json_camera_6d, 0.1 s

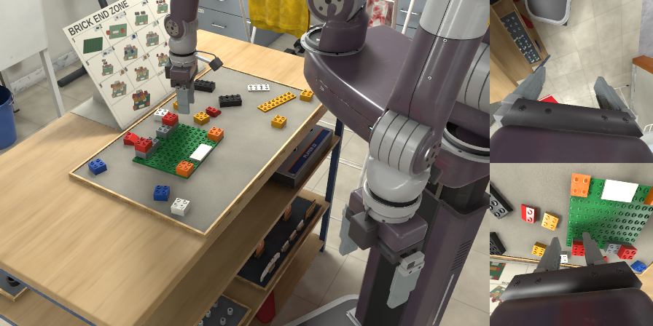R -154 -155 1378, -1 79 61, -15 61 -78, 43. L 178 150 733, -1 78 63, 49 55 -68, 94. Base. Camera 832, 1 -78 -62
{"right": {"position": [-0.154, -0.155, 1.378], "rotation": [0.989, 0.101, -0.107, -0.146, 0.606, -0.782], "gripper": 0.043}, "left": {"position": [0.178, 0.150, 0.733], "rotation": [0.872, -0.300, 0.388, 0.490, 0.550, -0.677], "gripper": 0.094}, "base": [0.000, 0.000, 0.000]}

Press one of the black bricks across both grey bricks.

{"right": {"position": [-0.113, -0.179, 1.419], "rotation": [1.000, 0.013, -0.010, -0.016, 0.621, -0.784], "gripper": 0.043}, "left": {"position": [0.179, 0.149, 0.733], "rotation": [0.872, -0.299, 0.389, 0.490, 0.549, -0.677], "gripper": 0.094}, "base": [0.000, 0.000, 0.000]}
